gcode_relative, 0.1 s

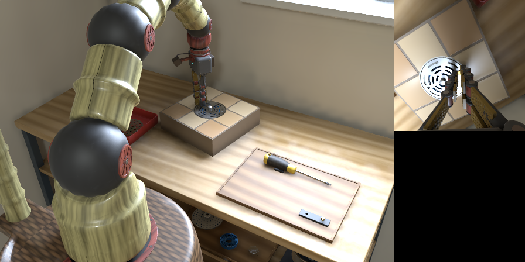R 745 282 92, 1 0 -100, 57 82 0, 5. Base. Camera -290 -450 849, 66 48 -57, 57 -82 -3

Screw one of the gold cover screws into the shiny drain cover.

G91 G1 X0.6 Y-0.3 Z1.1 A0.0 B0.0 C-0.2 S6.1
